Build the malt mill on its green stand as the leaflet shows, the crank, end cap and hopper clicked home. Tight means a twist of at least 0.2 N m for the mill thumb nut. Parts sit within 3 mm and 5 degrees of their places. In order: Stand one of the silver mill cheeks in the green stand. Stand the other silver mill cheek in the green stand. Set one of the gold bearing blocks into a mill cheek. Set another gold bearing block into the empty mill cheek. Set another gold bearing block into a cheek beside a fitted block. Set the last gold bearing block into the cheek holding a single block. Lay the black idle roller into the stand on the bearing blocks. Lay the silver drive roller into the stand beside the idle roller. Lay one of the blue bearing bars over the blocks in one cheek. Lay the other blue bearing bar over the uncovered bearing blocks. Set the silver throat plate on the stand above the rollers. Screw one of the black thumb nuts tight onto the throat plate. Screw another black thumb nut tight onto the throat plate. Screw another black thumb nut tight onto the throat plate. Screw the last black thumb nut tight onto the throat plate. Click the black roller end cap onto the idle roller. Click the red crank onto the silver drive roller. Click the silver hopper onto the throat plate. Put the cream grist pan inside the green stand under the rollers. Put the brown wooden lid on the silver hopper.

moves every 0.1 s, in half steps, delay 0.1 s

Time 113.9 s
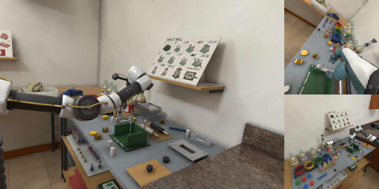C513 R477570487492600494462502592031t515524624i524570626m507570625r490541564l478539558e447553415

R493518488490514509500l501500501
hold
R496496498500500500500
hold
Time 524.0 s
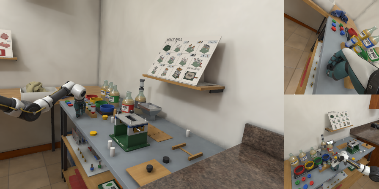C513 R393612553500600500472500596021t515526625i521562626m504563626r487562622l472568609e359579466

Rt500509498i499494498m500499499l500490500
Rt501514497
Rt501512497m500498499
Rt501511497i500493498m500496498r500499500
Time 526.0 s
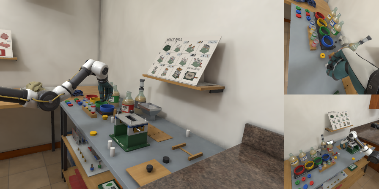C513 R445570520500600498515502599018t515528624i521561626m504563626r487555622l472557609e390560454

R588466393500530500500
R584474389502528500500
R570494396500526498500
R553516413498520500500
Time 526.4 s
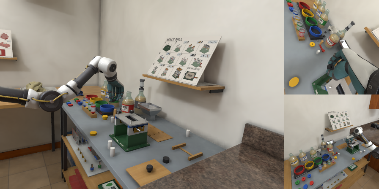C513 R465564497499600499536501593018t515529624i521560626m504563626r487555622l472557609e402557438

R533532442498514500500
R514536471
R501528490
R496514498498500500500
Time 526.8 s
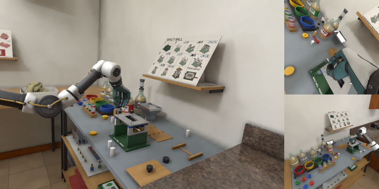C513 R472571487499600498543502590018t515529624i521560626m504563626r487555622l472557609e404561430

R496500498
hold
hold
hold
R496498496504500500500
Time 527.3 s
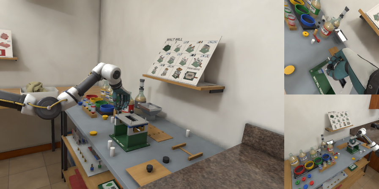C513 R472572487499600497543503590018t515529624i521560626m504563626r487555622l472557609e404561430

R496502494508500500500
R496504494508500500500
R496504496
R494504498
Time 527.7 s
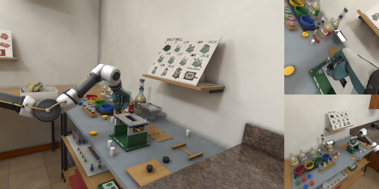C513 R472573486499600501543500590018t515529624i521560626m504563626r487555622l472557609e404563427

R496506500
R496506500
R496508498
R496508498
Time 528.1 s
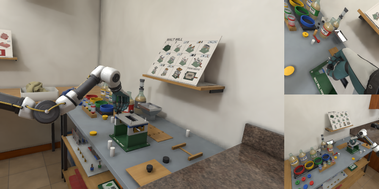C513 R471575487499600501543499590018t515529624i521560626m504563626r487555622l472557609e404565425

R498508498
R498508498
R496508498
R496508498
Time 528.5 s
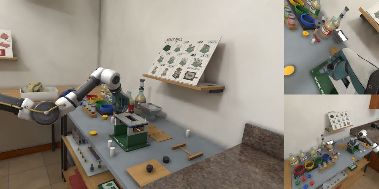C513 R471577486499600501543499590018t515529624i521560626m504563626r487555622l472557609e404566424

hold
hold
R496496498
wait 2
Rt502514496m501494497
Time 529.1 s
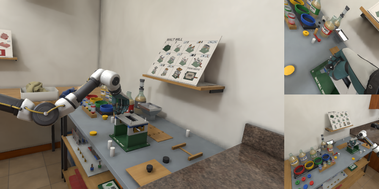C513 R471578487499600502543499590018t515529624i521560626m504563625r487555622l472557609e404566424

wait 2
R498496500500542500500
R498496500500584500500
R500496500500612500500
R500496500500620500500
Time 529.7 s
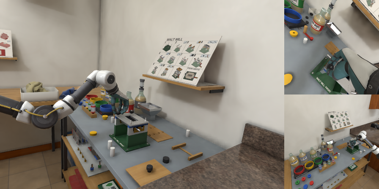C513 R472578487499600502572499570018t516529624i521560626m504563625r487555622l472557609e402570425

R500496500498624500500
R500496498498624498500
R500496498498614498500
R500496498498604498500
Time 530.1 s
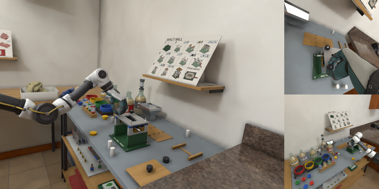C513 R472578487500600502600500495018t516529624i521560626m505563625r487555622l472557609e394571441

R500496496498586500500t501510498i499494498m500496499
R501500490496554500500t500503500i500499500m500499500
R507502488496520502500t500499500i500502500m500501500r500501500l500501500
R516502497496496502500t500498500i500504500m500504500r500504500l500504500
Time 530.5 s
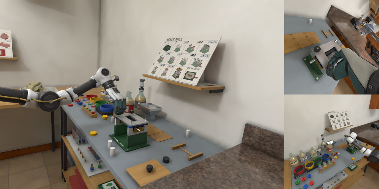C513 R473578486501600500585499448021t516526625i521560626m504562625r487555622l472557609e390559454

R526502505498484502500t500497499i500508500m500507500r500507500l500507500
R534500504500480500500t500499499i500509500r500514500l500510500
R536498492500478500500i500506500l500510500
R527498477500478500500t500505499l500508500
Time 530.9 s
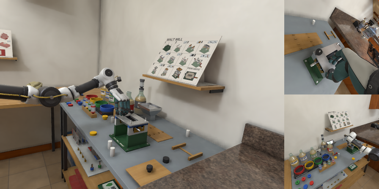C513 R479579487500600500591500458038t517516625i521569626m504569625r487568622l472568609e392554454

R512496465500478498500t498508499
R494496460500478498500t494509499
R476496463500478500500t490509499
R463498478498476502500t487504500
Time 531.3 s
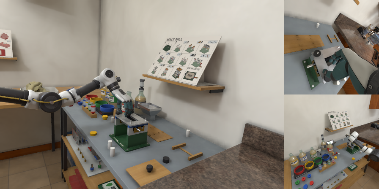C513 R481579483501600501595500469027t529527623i521570626m504569625r487570622l472572609e394560449

R456502498498476502500t486494502
R463502524498476500500t487489502
R478500541500476500500t492488502
R496500544500476500500t496490501
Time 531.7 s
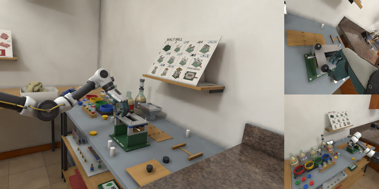C513 R474579484500600500599500484029t507525623i521570626m504569625r487570622l472572609e393568445

R512498535500476500500t501493501
R525496523500478500500t506497501
R532496508502480500500t509502501
R534496490502480498500t510508501
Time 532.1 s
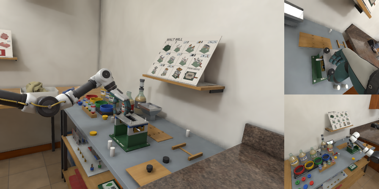C513 R478579490499600500600501499046t509509625i521570626m504569625r487570622l472572609e394563448

R527496475500480498500t508514500
R512498461500480498500t502519499
R496498458500480498500t496522498
R478498465500478498500t490519497
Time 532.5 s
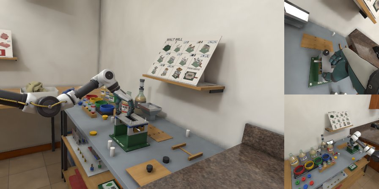C513 R480579487500600501599500511040t529515625i521570626m504569625r487570622l472572609e396564444

R469496476498478498500t485515498
R467496490496478500500t482509498
R472496504496478500500t477502499
R483496517498478498500t477496501
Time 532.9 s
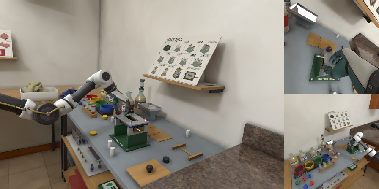C513 R475579487500600501597500524020t530535621i521570626m504569625r487570622l472572609e396571438

R497494522500478498500t477494501
R515494519500478500500t478494500
R527494513498478500500t481494499
R534496496498478498500t484497498
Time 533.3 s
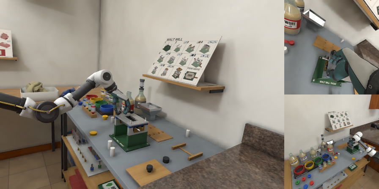C513 R475579492499600501593500538030t515525624i521570626m504569625r487570622l472572609e396569440

R533496480500478498500t485499498
R524496461500478498500t485502498
R511496449498478498500
R489500453498478498500t484493499
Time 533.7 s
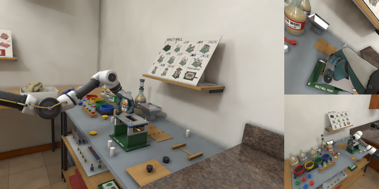C513 R480578490500600500587500550024t509531622i521570626m504569625r487570622l472572609e398565439

R469498474500478498500t503496501
R458494498500478500500t512499502
R459494514500478500500t513500502
R469496528500480500500t509501501
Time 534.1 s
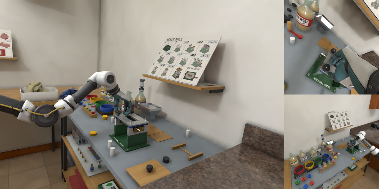C513 R475579486500600500578500562032t509523624i521570626m504569625r487570622l472572609e400570430

R482498533500480500500
R498496536500480502500t507503500
R514496533500480500500t506507500
R527496521502478500500t504509499
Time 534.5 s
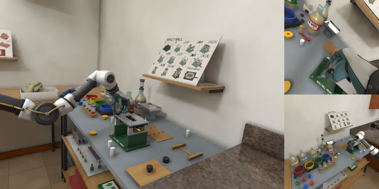C513 R473579493500600500568500574038t518517625i521570626m504569625r487570622l472572609e399567435

R532496502502480500500t500511499
R529494480500480500500
R518496465500480498500t494504499
R500496458500480498500t492499500
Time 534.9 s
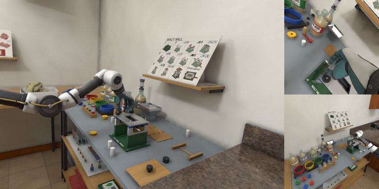C513 R478579493500600500557500582021t522534623i521570626m504569625r487570622l472572609e402560436

R482498461500480498500t491493501
R465498474500478500500t493487502
R459500486500480500500t498483503
R468500498500488502500t503483503
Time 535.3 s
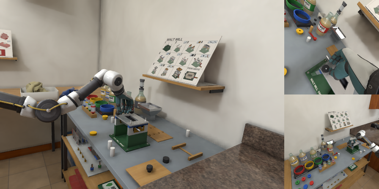C513 R476579487501600500546499589022t508532622i521570626m504569625r487570622l472572609e403564429

Rt507489502
Rt506495501
Rt503502500
Rt501505500
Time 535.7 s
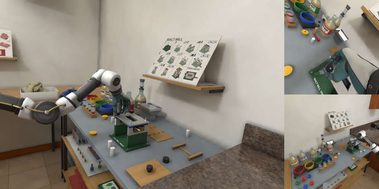C513 R473579488500600500543500590036t515518625i521570626m504569625r487570622l472572609e403565427

hold
Rt500505500
hold
R494496502t500505499
R487494513
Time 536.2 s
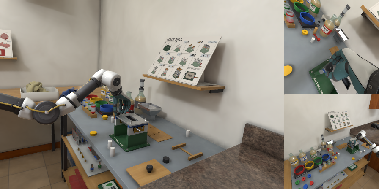C513 R473579487500600500543500590033t515521625i521570626m504569625r487570622l472572609e403565427

R483494523t500506499
R490494535
R504494538500500498500t501509499
R522496529t500511498
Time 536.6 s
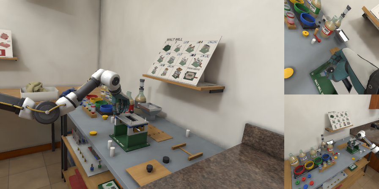C513 R471579492500600500543500590037t517518625i521570626m504569625r487570622l472572609e402564433

R537496510t497512498
R537496484t495509498
R526496467t494503499
R506496458t496498500
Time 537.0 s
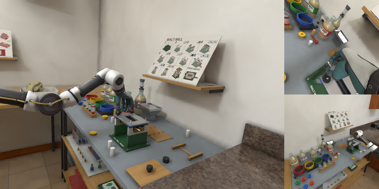C513 R477579495500600500543500590024t517531623i521570626m504569625r487570622l472572609e402558437

R486498459t497494501
R467496474t499492502
R457496490t501490503
R457496510t504490503
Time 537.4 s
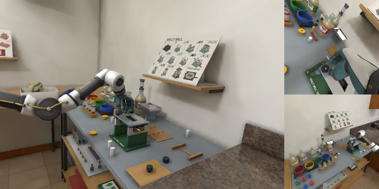C513 R475579487501600500543500590025t509530623i521570626m504569625r487570622l472572609e404565427

R465498528t507493502
R484498541t508497501
R506496544t507502500
R528494531t503504499
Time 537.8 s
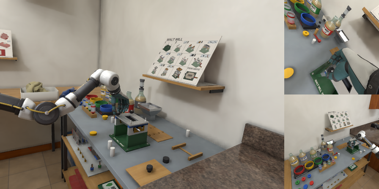C513 R471579491501600500543500590036t515518625i521570626m504569625r487570622l472572609e402566430

R541496512t500507499
R541496484t497506499
R534496462t492502499i500502500m500503501r500503500l500503500
R513498445t491497500
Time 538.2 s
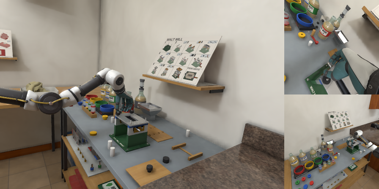C513 R477579495500600500543500590027t522528624i521570626m504569625r488569622l472572609e403556437

R493500438t490491500
R464500458t493486502m500501500
R447494483t498492501
R456494498t502498501
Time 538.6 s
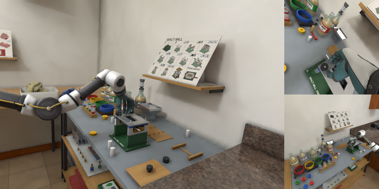C513 R476579486501600500543500590036t512521624i521572626m504572626r487573622l472575609e404565425

R478496501
Rt503502500
hold
hold
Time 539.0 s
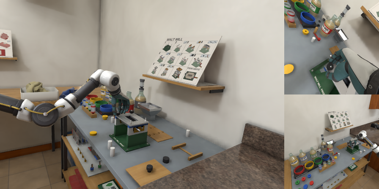C513 R472579486501600500543500590037t515521624i521572626m504572626r487573622l472575609e404567424

hold
hold
R496494498
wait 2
R498496498t500501500i500498500m500498500r500498500l500498500
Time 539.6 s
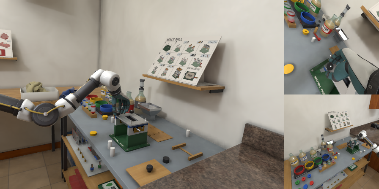C513 R472579486500600500543500590036t515521624i521572626m504572626r487573622l472575609e404567424

Rt500505500i500494500m500494500r500494500l500494500
R498498498500502500500
Rt500505500i500494500m500494500r500494500l501495500
R496498500500506500500t500504500i500494500m500494500r500494500l501495500
R496496500500516500500t500504500i500494500m500494500r500494500l500495500
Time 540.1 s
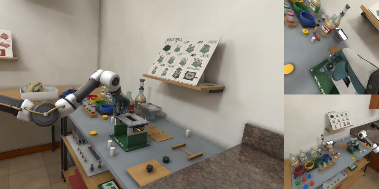C513 R472579486500600500544500590024t515526624i521566626m504566626r487566622l472568609e404567424

R496496498500528500500t500504500i500499499m500494499r500494500l500495500
R496496498500534500500t501507498i499494498m500497498r500493500l500493500
R498496498500538500500t503524492i499486495m500493497
R498496498500540500500t505538483i498477492m500488495
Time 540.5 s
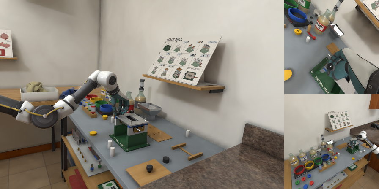C513 R472579486500600500560500580020t514528624i521563625m504563626r487558622l472561609e403569424

R498496496500542500500t506541479i498476490m500486494
R500496496498542500500t507541479i499476490m500485493r500499500l500498500
R502496496498542500500t507540480i501474489
R502496496498542500500
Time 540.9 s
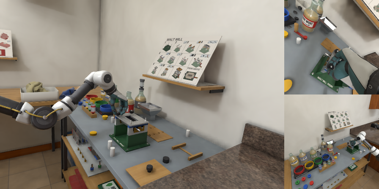C513 R472579486500600500582500557015t515531624i527560625m503561625r487556622l472557609e399572429

R498496500500540500500m502487495
R498494502500540498500
R498494500500540498500
R500496500500540500500
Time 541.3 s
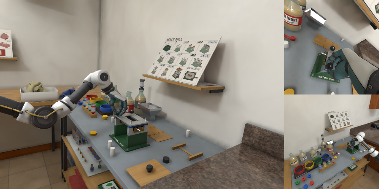C513 R472579486500600500594500533013t512532623i529558625m504561625r487556622l472557609e396573434

R500494500500542500500t511539480m501487494
R500494500498542500500
R500494498498540500500t514539479i491479489
R500494498500542500500
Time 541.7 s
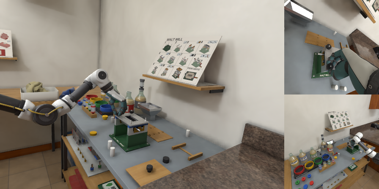C513 R472579486500600500600500506013t509532623i528557625m505562626r487556622l472557609e393572442

R500494496500542500500t516540479i492478489m500485493
R500496494500542500500
R500496494500542500500t517540479i497476489
R500494494498542500500
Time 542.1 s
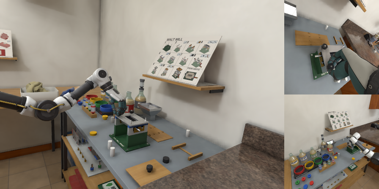C513 R472579487500600501598500482014t509532623i524560625m503562625r487556622l472557609e392569446

R500494494498540500500t518540478i496476488
R500494492498532500500
R498494492500524500500
R498494492500518500500t519541478
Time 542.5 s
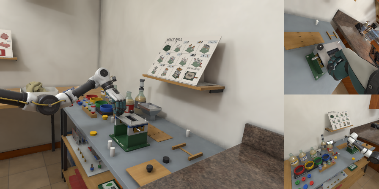C513 R472579487500600500592500460015t509532623i523560625m503562625r487556622l472557609e390564451

R498494492500516500500
R496496498500498500500
hold
Rt518540478i497475488
